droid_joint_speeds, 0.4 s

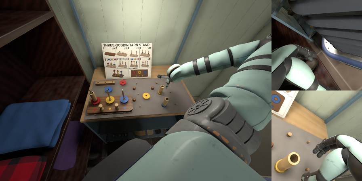R joints 25 111 -58 128 62 -72 139, 315 -512 957, 0 0 -100, 49 -87 0, 46, tips 12 10 105, 20 68 105, 6 69 105. L joints -16 14 -31 42 -37 3 38, 39 246 467, -25 13 -96, -85 44 28, 81, tips 13 10 103, 18 -89 104, 3 -90 105. Torso joints 312. Base. Head -36 48. Camera 85 -47 1436, 50 -39 -77, -58 -81 3

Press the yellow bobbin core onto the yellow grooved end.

[0.05, -0.30, 0.04, -0.14, 0.04, -0.25, 0.03, 0.43, 0.000, 0.000, 0.000, 0.000, 0.000, 0.000, 0.000, 0.000, 0.000, 0.00, 0.00, 0.00, 0.00, 0.00, 0.00, 0.00, 0.00, 0.000, 0.000, 0.000, 0.000, 0.000, 0.000, 0.000, 0.000, 0.000, 0.000, 0.000, 0.000, 0.000, 0.00, 0.00]
